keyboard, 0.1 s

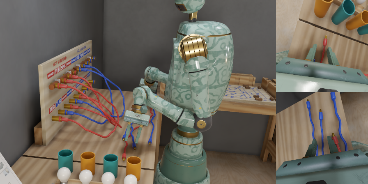R 82 588 1702, -13 84 52, 98 20 -8, 35. L 6 586 1075, -18 86 -49, -98 -17 6, 35. Base. Camera 1460, 2 32 95, 100 -6 0

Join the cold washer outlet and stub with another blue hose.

B -1 -20 0.1
